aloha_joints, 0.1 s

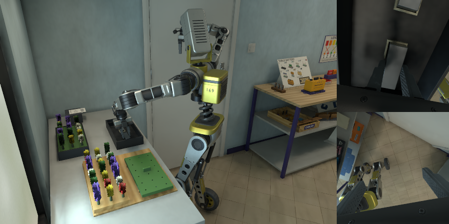R joints 10 128 18 104 -45 104 -157, 297 -358 475, 0 0 -100, 0 -100 0, 110. L joints 79 54 -108 95 89 -68 2, 410 272 36, -13 -5 -99, -63 -77 12, 30. Torso joints 457. Base. Camera -467 1410 839, 41 -81 -41, -89 -45 0
[1.384, 0.934, -1.878, 1.656, 1.545, -1.185, 0.034, 0.27, 0.170, 2.240, 0.312, 1.816, -0.782, 1.812, -2.746, 1.00, 0.457, 0.000, 0.000, 0.000]

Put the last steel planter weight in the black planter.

[1.381, 0.944, -1.874, 1.670, 1.535, -1.168, 0.038, 0.18, 0.171, 2.238, 0.311, 1.816, -0.783, 1.812, -2.747, 1.00, 0.457, 0.000, 0.000, 0.000]
